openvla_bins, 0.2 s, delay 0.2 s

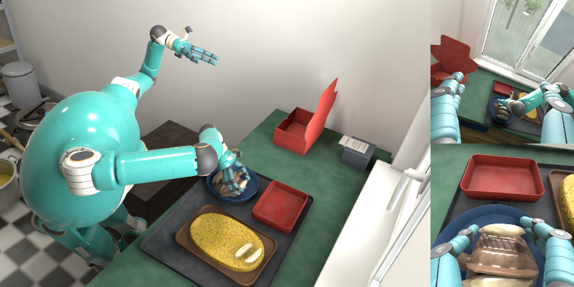R 103 154 1338, 55 82 17, -44 45 -77, 74, tips 0 -49 146, 12 38 147, -12 46 147. L -37 -317 1335, 81 51 -29, -44 22 -87, 126, tips 0 75 145, 12 -74 147, -12 -74 147. Base. Camera 986, 6 -79 -62

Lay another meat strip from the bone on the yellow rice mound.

127 125 105 128 132 131 120 128 128 128 128 128 128 128 128 128 128 128 128 128 128 128 255 128 128 128 128 128 128 128 128 128 128 128 128
